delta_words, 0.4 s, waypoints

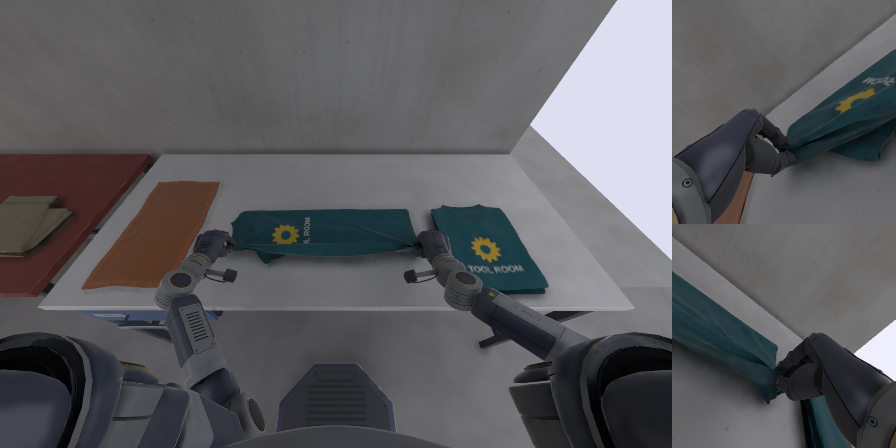R 264 608 391, 0 88 48, -1 -48 88, 0, tips 17 38 124, 22 53 127, 2 49 125, -12 47 122, -27 87 110. L -340 607 392, 0 88 48, 0 48 -88, 1, tips 16 -37 125, 21 -53 127, 7 -52 127, -13 -49 122, -28 -49 109. Base. Head 0 52. Camera 1482, 0 78 62, 100 0 0

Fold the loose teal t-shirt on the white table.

R right 1 down 31 near 31 tipaway 1t504541477i496471486m503488493r500500500l500501499 L left 1 down 32 near 31 tipaway 1 close 1t505455474i497526487m498514492r500501500l500499500 B500500500 E499500
